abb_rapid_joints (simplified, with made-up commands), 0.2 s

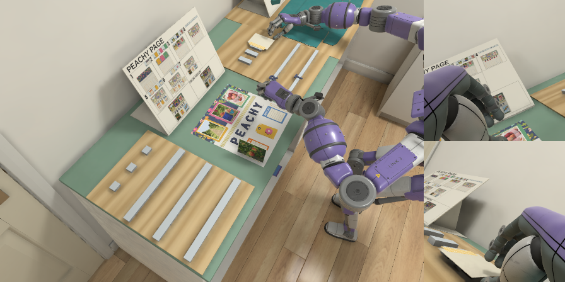R joints 91 50 -71 49 -4 43 83, 700 -311 36, 50 53 -68, 62 34 71, 20, tips 15 29 125, 24 64 125, 6 65 125, -10 40 66. L joints 74 55 -51 120 16 -41 66, 597 130 96, 52 -34 -78, -80 13 -59, 20, tips 15 -30 124, 24 -64 125, 6 -64 125, -10 -40 66. Torso joints 364. Base. Camera 442 949 947, 24 -52 -82, -91 -42 0
T_ROB_R: MoveAbsJ [91.2,50.5,-70.9,48.6,-3.8,42.8,83.4], v10, fine, tool0;
T_ROB_R: g_MoveTo 20.0;
T_ROB_R: Set_thumb [15.3,29.4,124.6];
T_ROB_R: Set_index [23.7,64.3,125.0];
T_ROB_R: Set_middle [6.3,64.5,125.0];
T_ROB_R: Set_ring [-9.9,40.1,66.3];
T_ROB_L: MoveAbsJ [74.0,55.5,-50.8,119.8,15.9,-40.9,65.6], v10, fine, tool0;
T_ROB_L: g_MoveTo 19.9;
T_ROB_L: Set_thumb [15.2,-29.5,124.4];
T_ROB_L: Set_index [23.7,-64.5,125.0];
T_ROB_L: Set_middle [6.3,-64.3,124.9];
T_ROB_L: Set_ring [-9.8,-40.1,65.7];
Set_torso [363.9];
Set_base [0.0,0.0,0.0];

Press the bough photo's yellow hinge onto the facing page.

T_ROB_R: MoveAbsJ [90.7,50.0,-70.7,48.8,-3.7,42.2,82.8], v30, fine, tool0;
T_ROB_R: g_MoveTo 20.5;
T_ROB_R: Set_thumb [15.1,28.9,124.5];
T_ROB_R: Set_index [23.7,64.4,125.0];
T_ROB_R: Set_ring [-9.9,39.7,66.4];
T_ROB_L: MoveAbsJ [67.3,56.7,-50.3,122.3,7.9,-39.5,70.3], v200, fine, tool0;
T_ROB_L: g_MoveTo 20.2;
T_ROB_L: Set_thumb [15.1,-29.3,123.7];
T_ROB_L: Set_ring [-9.8,-40.1,65.8];
Set_base [0.0,0.1,0.0];
